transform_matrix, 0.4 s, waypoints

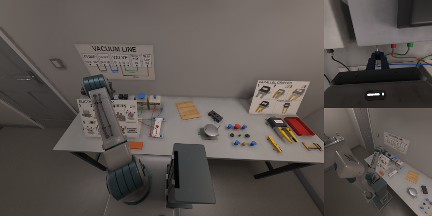R 381 -545 50, 0 -8 -100, -100 -1 0, 14. Base. Head -87 48. Camera -72 72 790, 3 -66 -75, -100 -5 0
matrix: 0.013 -1.000 0.001 0.381 -0.997 -0.013 -0.076 -0.545 0.076 0.000 -0.997 0.050; gripper: 0.014
base: 0.000 0.000 0.000
head: -1.519 0.845

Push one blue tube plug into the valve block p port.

matrix: 0.004 -1.000 -0.008 0.381 -0.996 -0.004 -0.084 -0.552 0.084 0.009 -0.996 0.049; gripper: 0.000
head: -1.518 0.844
